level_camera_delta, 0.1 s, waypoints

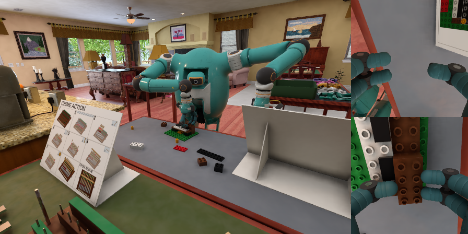R 64 391 942, 7 100 5, 69 -9 72, 26, tips 0 -22 127, 12 21 130, -12 21 130. L 367 329 745, 0 100 2, -74 1 -68, 42, tips 0 30 129, 12 -29 130, -12 -29 130. Base. Camera 436, -1 33 94, 100 4 0

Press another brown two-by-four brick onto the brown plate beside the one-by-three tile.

R500507500500500501484t500516493i500485494m500485494 L500499499500500500501t500500501i500500500m500500500 B500501500
